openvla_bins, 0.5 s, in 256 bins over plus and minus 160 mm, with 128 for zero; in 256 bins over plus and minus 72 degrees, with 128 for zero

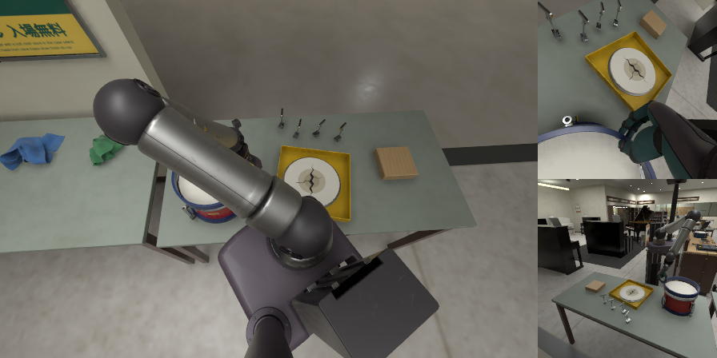R -93 -26 922, -40 42 81, 92 14 38, 5, tips 15 35 124, 24 55 125, 6 56 125, -10 42 56, -21 41 51. Base. Head -33 63. Camera 1020, 0 -45 -89

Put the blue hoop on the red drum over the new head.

128 134 139 128 127 128 0 127 129 129 128 129 128 128 128 128 128 128 128 128 128 127 128 128 128 128 128
